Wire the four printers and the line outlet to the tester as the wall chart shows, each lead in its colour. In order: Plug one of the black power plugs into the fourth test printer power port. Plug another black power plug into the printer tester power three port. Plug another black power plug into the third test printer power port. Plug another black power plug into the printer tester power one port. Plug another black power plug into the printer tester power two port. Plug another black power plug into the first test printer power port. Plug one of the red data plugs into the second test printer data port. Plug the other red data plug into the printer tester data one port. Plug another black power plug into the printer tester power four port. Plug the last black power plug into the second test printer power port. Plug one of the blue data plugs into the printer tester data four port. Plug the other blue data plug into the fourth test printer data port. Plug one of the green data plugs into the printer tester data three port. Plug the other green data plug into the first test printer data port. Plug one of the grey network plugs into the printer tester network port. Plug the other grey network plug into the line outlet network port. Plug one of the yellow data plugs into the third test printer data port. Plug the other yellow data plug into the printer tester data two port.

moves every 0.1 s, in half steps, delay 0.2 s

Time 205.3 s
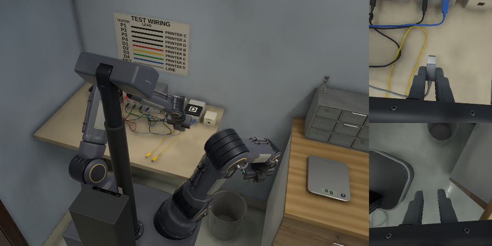C541 R574747445495598520598500520021e532642389 L506757533513591540595500469013e434662494

L537506516
L557512526
L566514530
L572514532
L574514535
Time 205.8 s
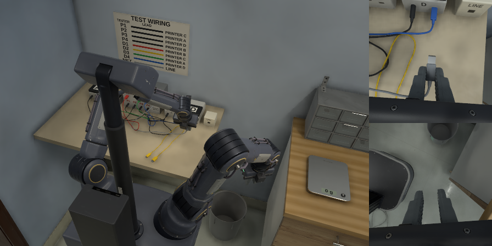C541 R574747445496598520598500520021e532642389 L515759537513591540595500469013e440666497

L574518535
L565524534
L551530533
L536532528
L519526522
